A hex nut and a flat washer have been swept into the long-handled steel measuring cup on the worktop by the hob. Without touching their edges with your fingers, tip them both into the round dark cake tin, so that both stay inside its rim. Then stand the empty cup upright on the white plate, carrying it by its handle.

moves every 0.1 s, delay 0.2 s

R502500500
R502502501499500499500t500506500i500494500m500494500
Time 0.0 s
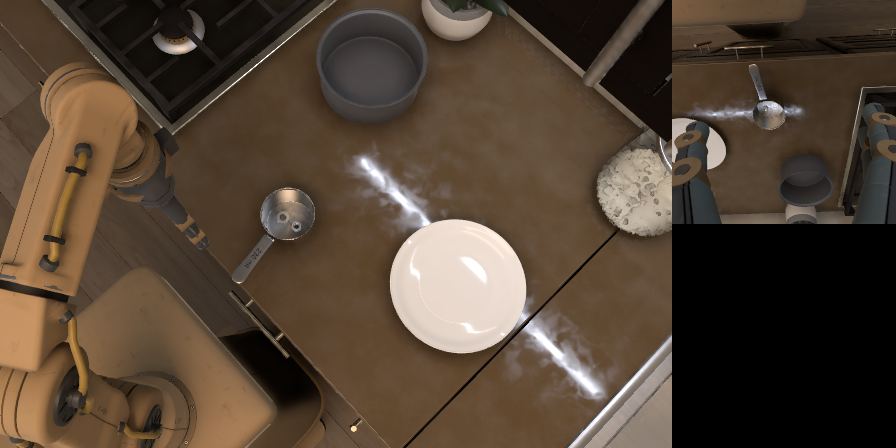C574 R450676307500600500431500573106t500437622i510562623m490562623e440630256

R502505502497499497500t500512500i500489500m500489500
R502508505494499495500i500489500m500489500
R502511507492499494500t500510499i500490499m500490499
R502514507491499492500t500507499i500490499m500490499
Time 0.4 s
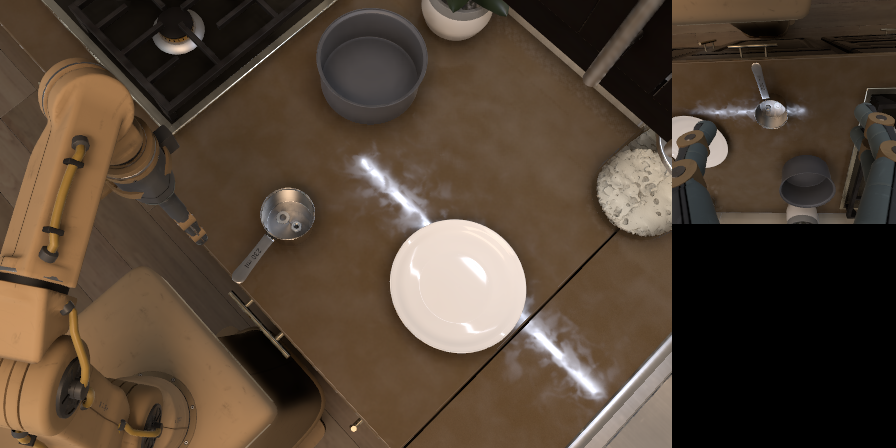C574 R450677308503600497431505572096t500444623i510555624m490555624e440630257

R503515508491499491500t500506500i500489500m500489500
R503516508490498491500t500505500i500488500m500488500
R503517508490498490500t500506500i500487500m500487500
R502518508490498490500t500507500i500488500m500488500
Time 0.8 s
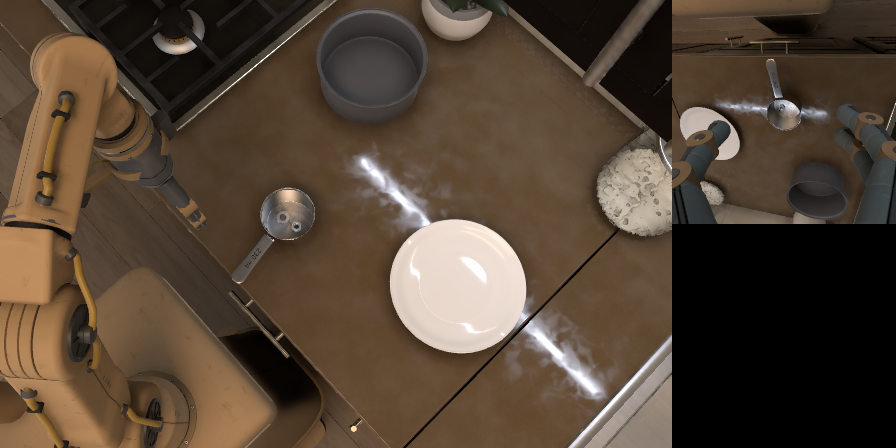C574 R451684311516597482432524569075t500453622i510543623m490543623e439632266

R502518507490498490500t500508500i500488500m500488500
R502518507491498490500t500509500i500488500m500488500
R502518507491498490500t500509500i500488500m500488500
R501519506490498490500t500509500i500495500m500495500
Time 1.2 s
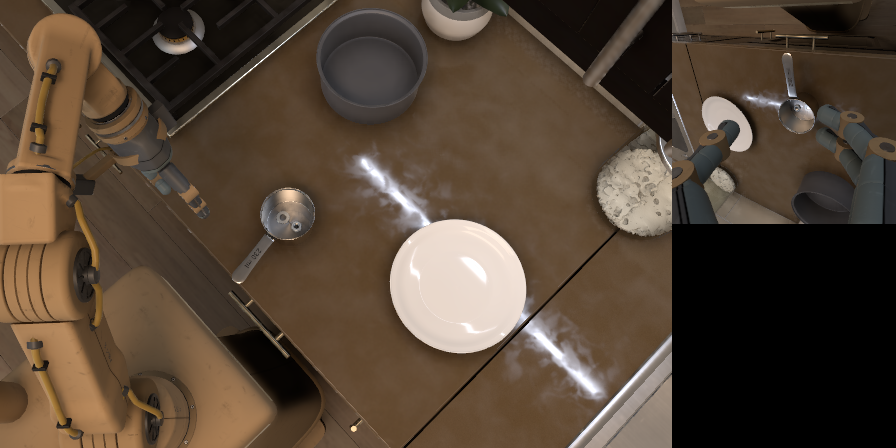C574 R451692314532589468435545561053t500461622i510529623m490529623e437637278

R501520506491498490500t500511500i500495500m500495500
R502520506491498490500t500512500i500496500m500496500
R502521505491498490500t500506500i500499500m500499500
R502522504491498489500t500508498i500492498m500492498
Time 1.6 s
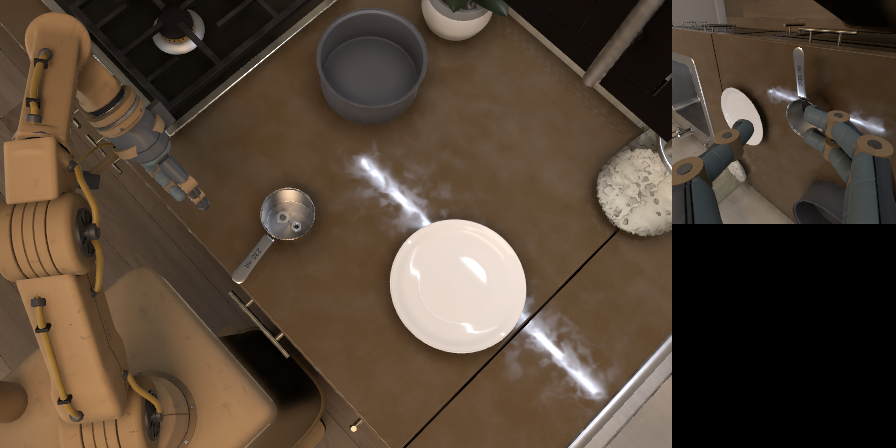C574 R452700317546577456442564551034t500472622i510521623m490521623e433645288

R502522503491498489500t500503500i500499500m500499500
R502522502492497490500t500505499i500496499m500496499
R503523501492497490500t500513496i500491497m500491497
R504524500492497489500t500502500i500499500m500499500
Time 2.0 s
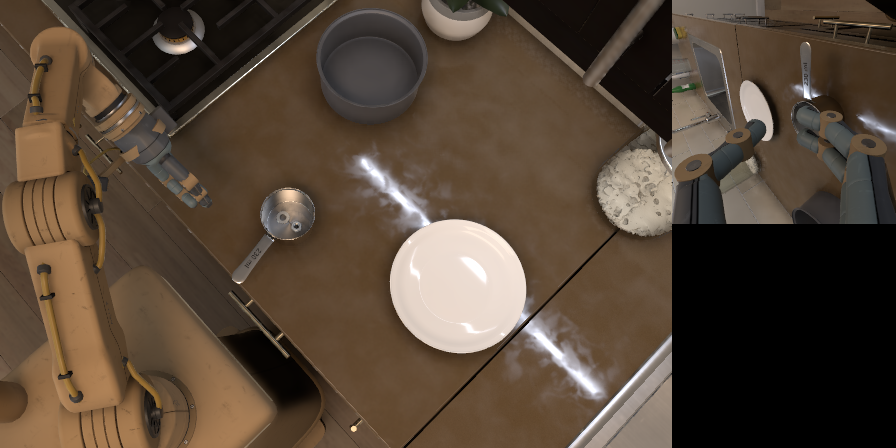C574 R452711319561559447455581538021t500480622i510516623m490516623e428660299

R504525499492497489500t500498501i500503501m500503501
R505526497492496489500
R506527495492496489500t500497501
R508525494493497491500
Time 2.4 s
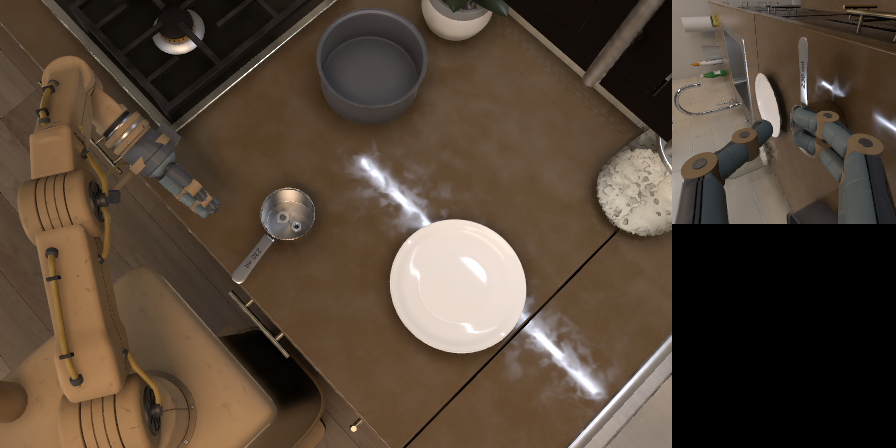C574 R454720319571542444467591526017t500483621i510514622m490514622e426671303

R509522493495498494500
R510516493497498496500
R510511494i500501500m500501500
R508507495500500500500
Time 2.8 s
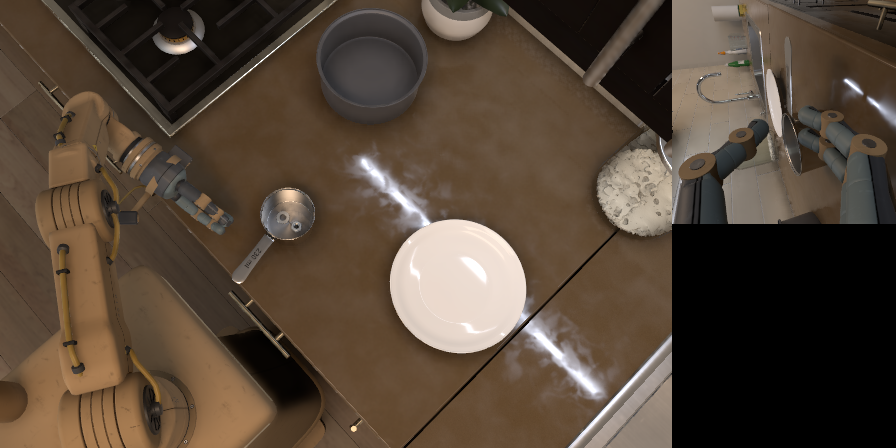C574 R457730316578527443478596516021t500482622i510517623m490517623e424685305

R506504496
R504502497
R502501498
hold
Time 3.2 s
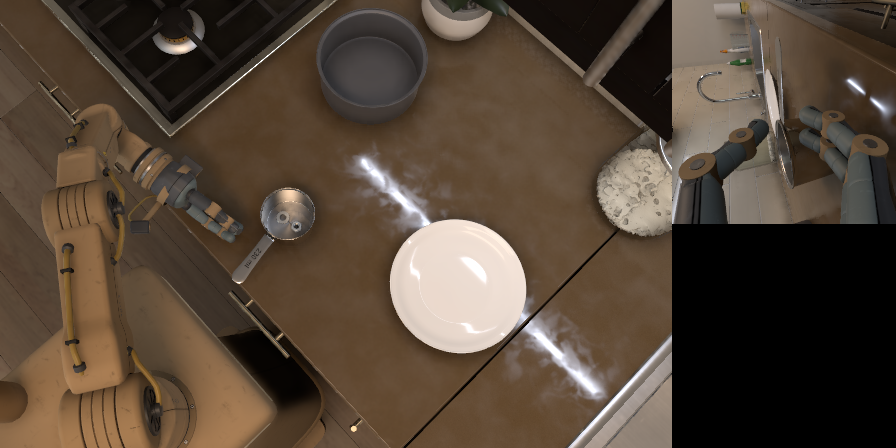C574 R460733314579526444479597515022t500482622i510518623m490518623e425686305

hold
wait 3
R502499498
hold
R502500499
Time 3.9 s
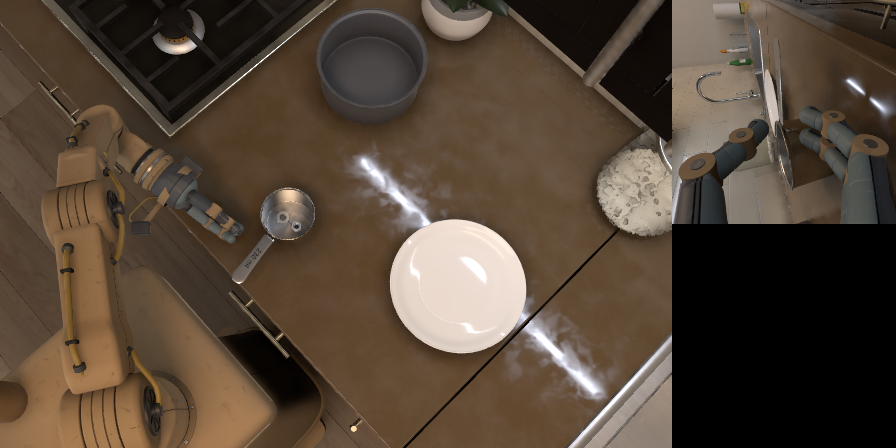C574 R460733314579526444479597515022t500482622i510518623m490518623e425686305

hold
hold
R507501494
R513503489t500502500i500498500m500498500
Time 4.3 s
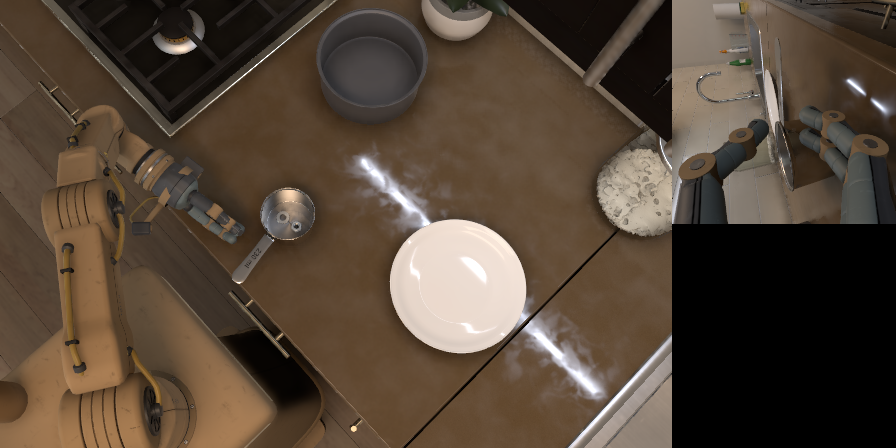C574 R460733314579526444479597515022t500482622i510518623m490518623e425685305

R515503487
R514502489t500508497i500494498m500494498
R510501493t500503500i500496500m500496500
R507501495t500503501i500496501m500496501
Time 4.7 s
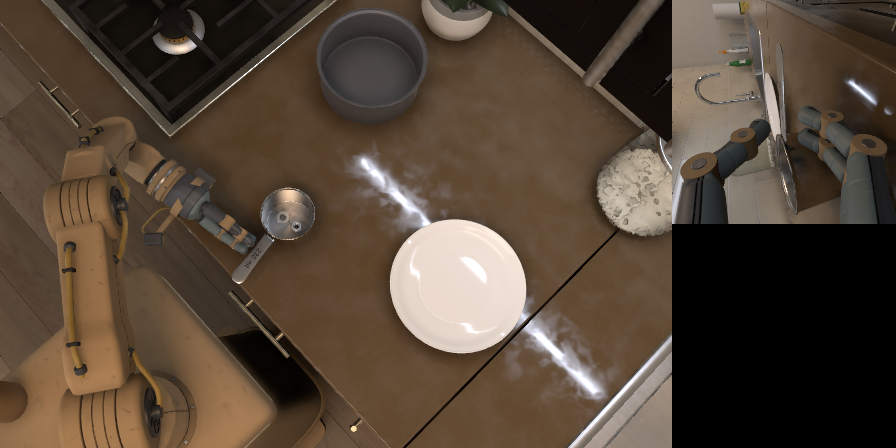C574 R466734309579526444479597515017t500484621i510516623m490516623e428681305

Rt500501502
Rt500503501i500496500m500496500
Rt500505500i500494500m500494500
Rt500505500i500494500m500494500
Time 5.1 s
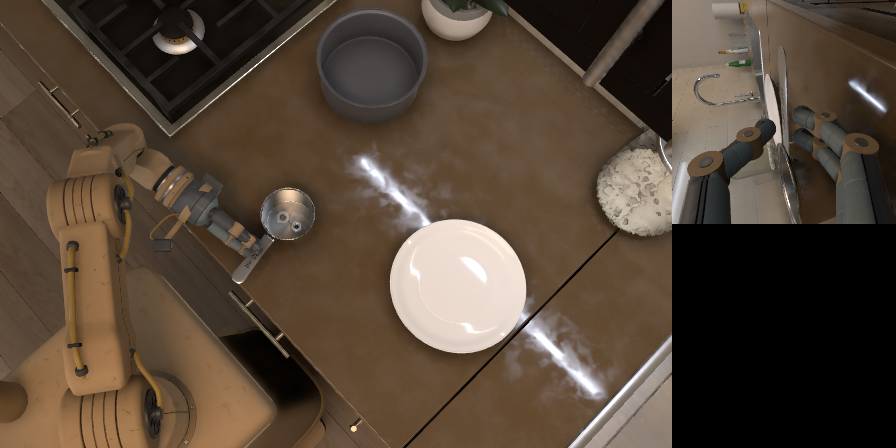C574 R467735308579526444479597515010t500488622i510512624m490512624e429680305

Rt500505500i500495500m500495500
Rt500505500i500494500m500494500
Rt500504498i500496498m500496498
Rt500512494i500490495m500490495
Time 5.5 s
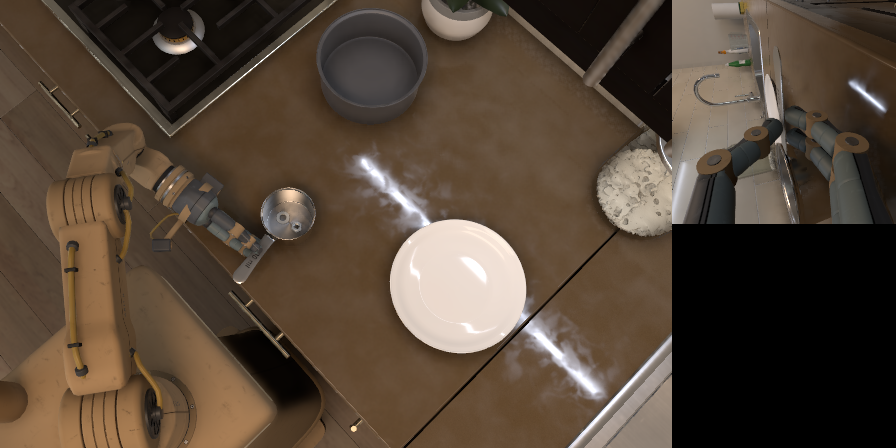C574 R467735308579526444479597515000t500492623i510507624m490507624e429680305

Rt500519488i500485491m500484491
Rt500520487i500484491m500483491
R501499499t500520488i500483491m500483491
R500494499500500499500
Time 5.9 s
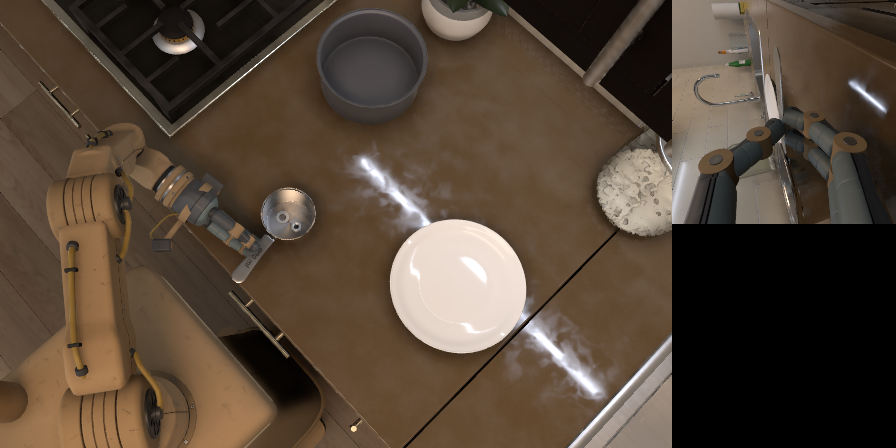C574 R467735308579526444479597515000t500494621i510505623m490506623e429680305

R499489500
R500483500499501499500
R501479499499502498500
R499483496501506499500
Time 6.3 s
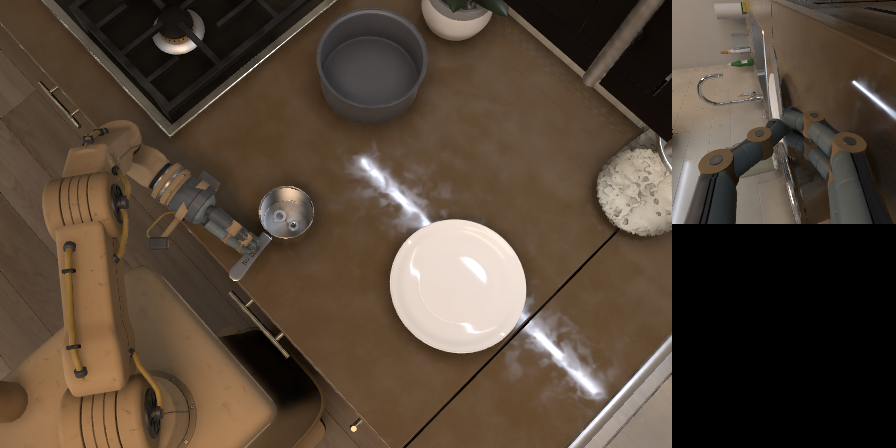C574 R467731308579525444480597515000t500495621i510505623m490506623e429678305

R498490494503511501500
R498495495504511501500
R499497497503507501500
R500499498501504500500
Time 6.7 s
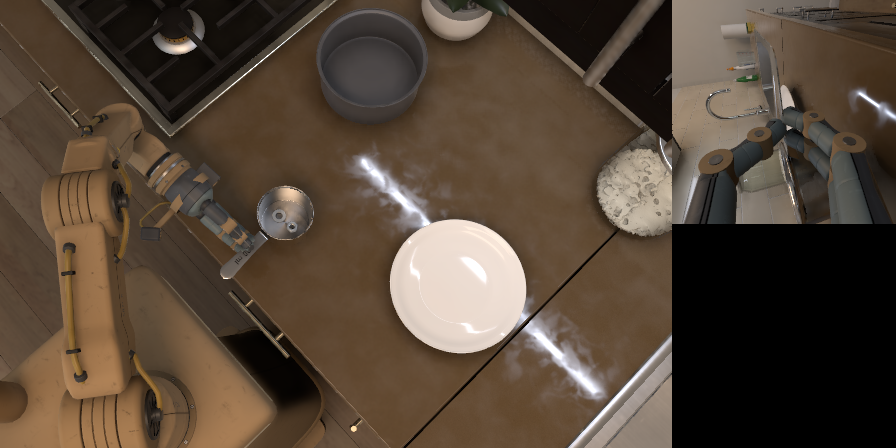C574 R466725307571527435482596520000t500495621i510505623m490506623e431673304

hold
R501500499500500500500
hold
hold
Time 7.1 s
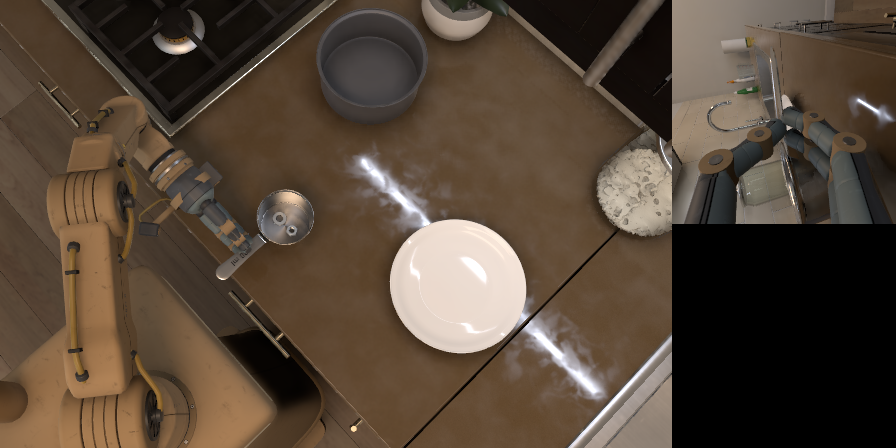C574 R465725306568528433482596522000t500495621i510505623m490506623e432674304

R500499497502505501500
R498499495503510502500
R497498494505515503500
R496497493507520504500
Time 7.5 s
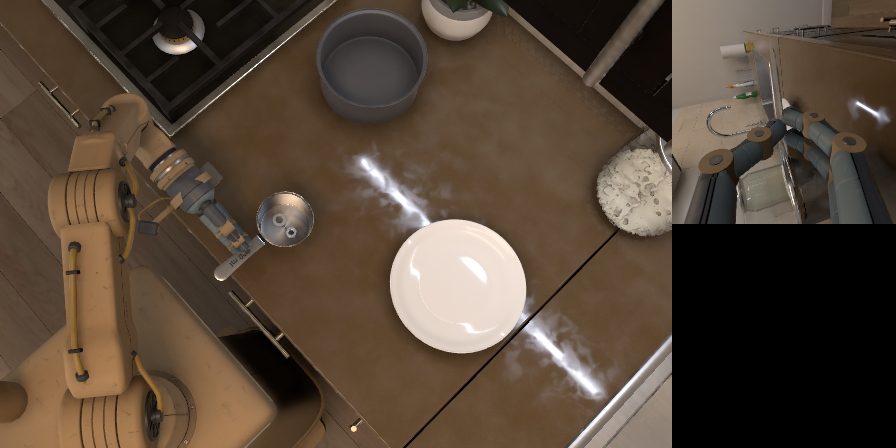C574 R465724306564530430483595525000t500495621i510505623m490506623e432673304

R495497493508524504500
R494497494508527505500t500519489i500484492m500482490
R495496495508528505500
R496496496508527505500
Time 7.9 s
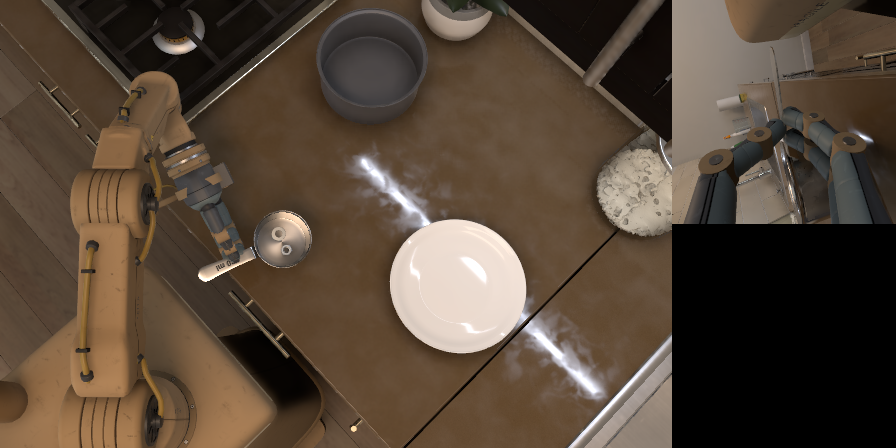C574 R461723303532543416488590542000t500495621i510505623m490506623e441672304

R497496498508527505500
R499495500507528505500
R500495502507528506500
R502495504507527506500
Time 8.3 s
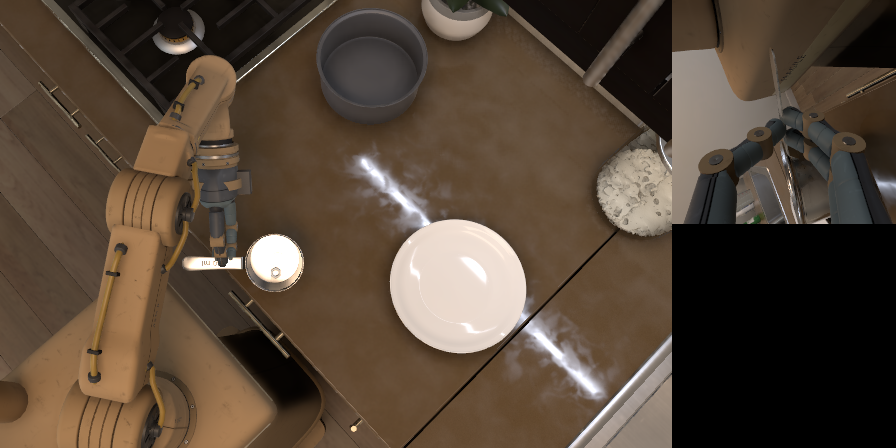C574 R459722302492554416502584554000t500494621i510505623m490506623e452670302

R504494506507527505500
R505494508507528505500
R507494510507528506500
R509493513507527506500
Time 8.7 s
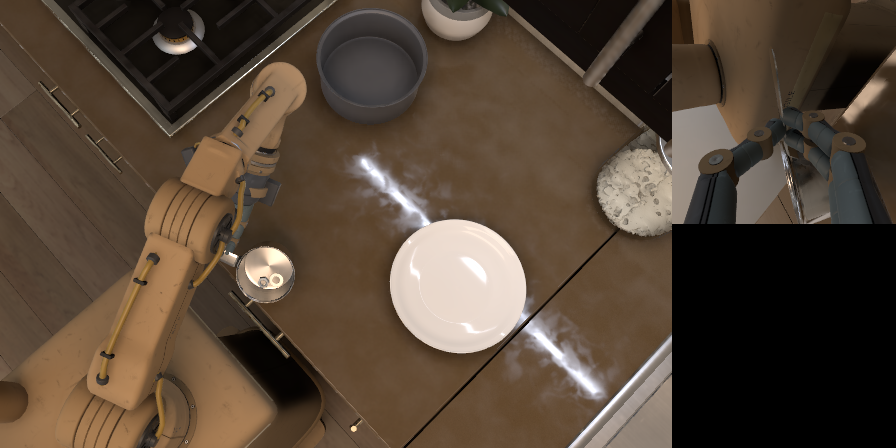C574 R459719306454560435520579559000t500494621i510505623m490506623e463668297

R511492514507527505500
R513492516507528505500
R516492517507528506500
R518491519508527506500
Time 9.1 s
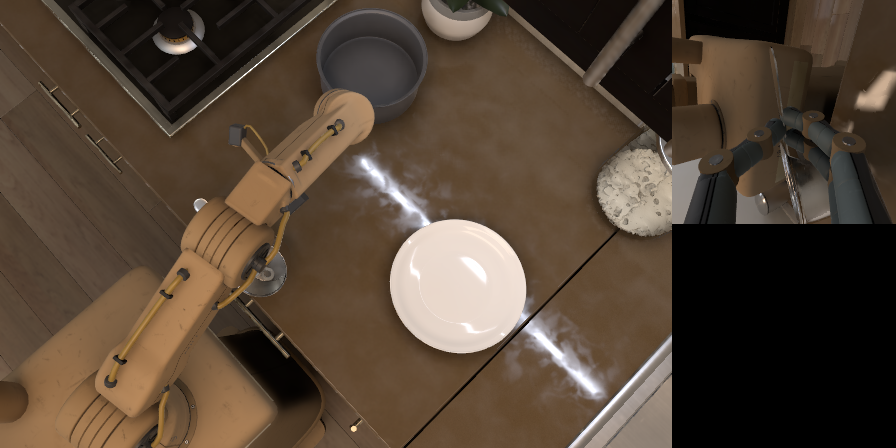C574 R462717312430561462535575556000t500494621i510505623m490506623e470668293

R521491521508527505500
R523490522508528505500
R525489523508528506500
R527489525508528505500
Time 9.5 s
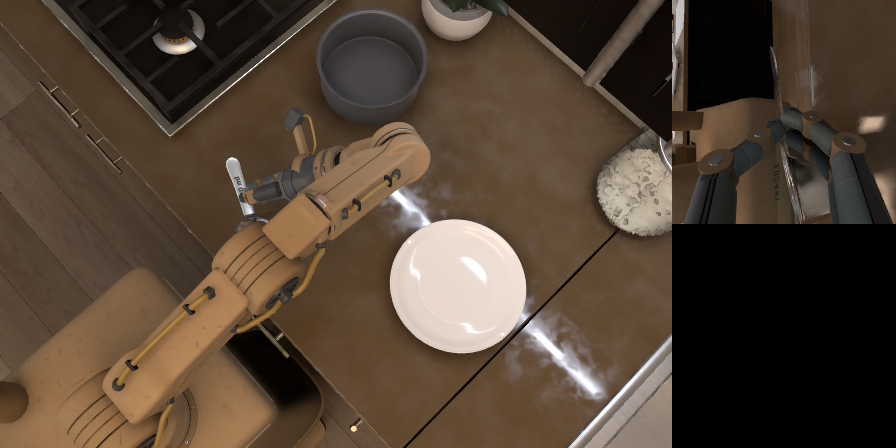C574 R470713322417556502550573546000t500494621i510505623m490506623e478669286

R528489527509528504500
R530489528509528504500
R532489529509528504500
R533489531509528503500
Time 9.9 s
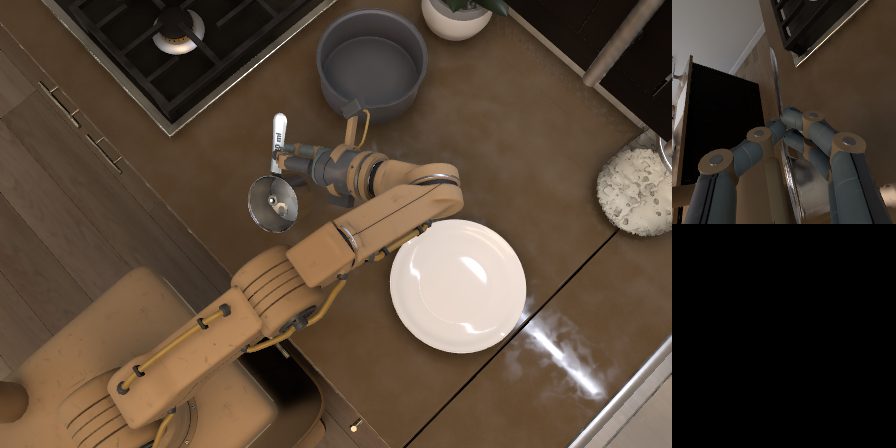C574 R483707336425545548562573529000t500494621i510505623m490506623e483669279

R534489532508529502500
R535489532508529502500
R535490532509529501500
R534490533509529500500
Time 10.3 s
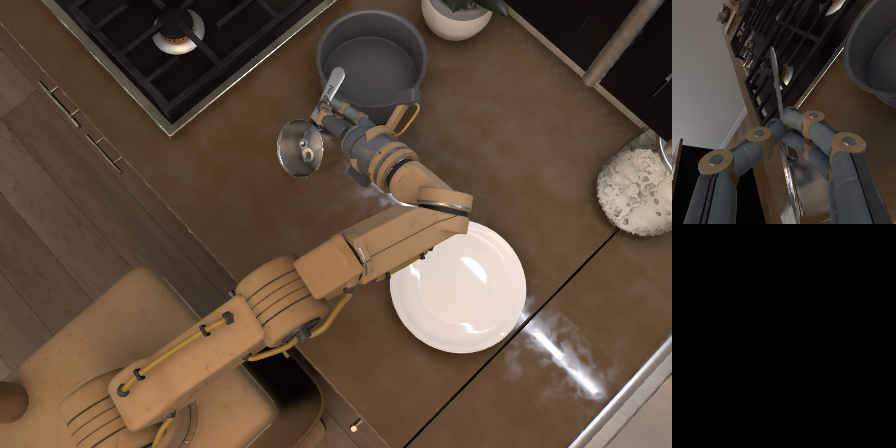C574 R496702349446536576567573513000t500494621i510505623m490506623e484668278

R533491533508530499500
R532492532507530498500
R530494531507530497500
R528496530506529496500
